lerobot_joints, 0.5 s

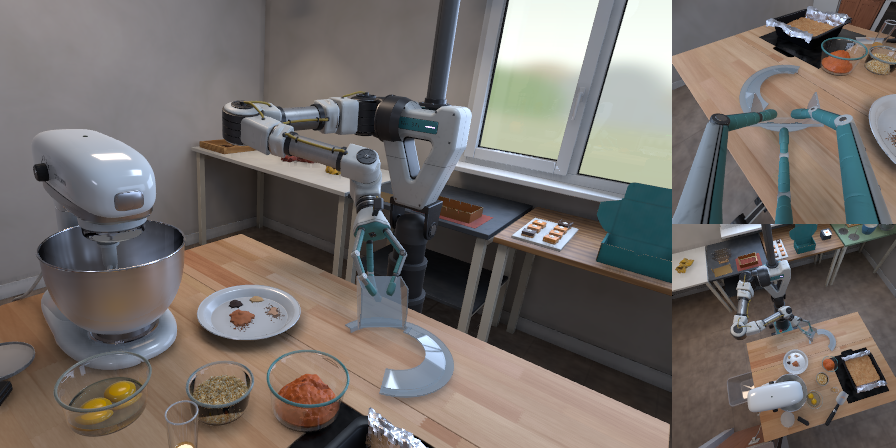R joints 88 24 -102 132 -156 63 20, 432 164 66, 55 60 -57, 44 -80 -42, 25, tips 0 -19 200, 16 10 200, -17 10 200. Torso joints 395. Base. Camera 1115 559 493, -74 -57 -34, -63 77 8
{"j1.pos": 87.8, "j2.pos": 24.2, "j3.pos": -102.2, "j4.pos": 132.4, "j5.pos": -155.9, "j6.pos": 62.7, "j7.pos": 20.4, "grip.pos": 15, "thumb_x.pos": 0.0, "thumb_y.pos": -19.0, "thumb_z.pos": 199.8, "index_x.pos": 16.4, "index_y.pos": 9.5, "index_z.pos": 199.6, "middle_x.pos": -16.8, "middle_y.pos": 9.9, "middle_z.pos": 199.6, "t1.pos": 395.2, "forward.pos": 0.0, "left.pos": 0.0, "turn_left.pos": 0.0}

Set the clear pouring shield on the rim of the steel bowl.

{"j1.pos": 87.8, "j2.pos": 24.2, "j3.pos": -102.2, "j4.pos": 132.4, "j5.pos": -156.0, "j6.pos": 62.7, "j7.pos": 20.3, "grip.pos": 8, "thumb_x.pos": 0.0, "thumb_y.pos": -13.0, "thumb_z.pos": 199.8, "index_x.pos": 11.4, "index_y.pos": 6.5, "index_z.pos": 199.6, "middle_x.pos": -12.8, "middle_y.pos": 6.9, "middle_z.pos": 199.6, "t1.pos": 395.2, "forward.pos": 0.1, "left.pos": 0.2, "turn_left.pos": 0.0}
